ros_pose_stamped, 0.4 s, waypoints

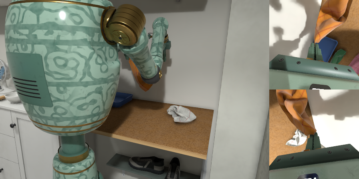R 567 -169 326, 51 5 -86, 86 7 51, 2. L 549 69 326, 50 3 -87, -86 -6 -50, 2. Base. Camera -524 -589 440, 84 47 -25, 49 -87 1
right_pose: {position: {x: 0.5672, y: -0.1689, z: 0.3264}, orientation: {x: 0.654, y: 0.709, z: 0.197, w: 0.175}}
right_gripper: {position: 0.0018}
left_pose: {position: {x: 0.5494, y: 0.0694, z: 0.3261}, orientation: {x: -0.707, y: 0.658, z: -0.179, w: 0.187}}
left_gripper: {position: 0.0023}
base: {forward: 0.0000, left: 0.0000, turn_left: 0.000}

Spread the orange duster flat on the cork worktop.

right_pose: {position: {x: 0.5665, y: -0.1716, z: 0.3274}, orientation: {x: 0.655, y: 0.709, z: 0.197, w: 0.174}}
right_gripper: {position: 0.0029}
left_pose: {position: {x: 0.5481, y: 0.0708, z: 0.3266}, orientation: {x: -0.707, y: 0.658, z: -0.179, w: 0.186}}
left_gripper: {position: 0.0031}
base: {forward: -0.0001, left: 0.0001, turn_left: 0.000}
